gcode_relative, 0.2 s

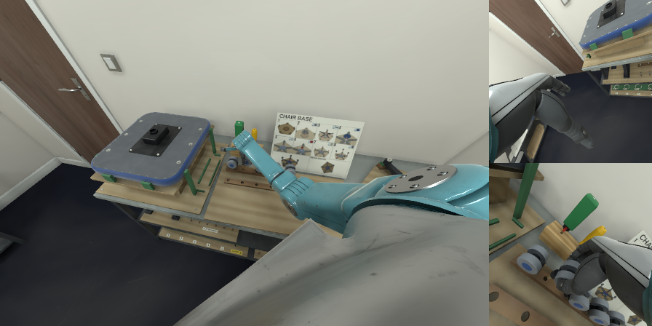R 563 -364 128, 0 0 -100, 71 -70 0, 40, tips 16 20 124, 20 75 125, 4 75 125. L 367 422 349, 0 0 -100, -100 0 0, 96, tips 15 12 123, 21 -106 124, 4 -106 125. Base. Head -34 48. Camera 96 -44 720, 55 -37 -74, -56 -83 0

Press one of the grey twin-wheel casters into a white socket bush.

T1 G91 G1 X-18.7 Y-9.2 Z37.2 A0.0 B-0.1 C0.0 S25.8
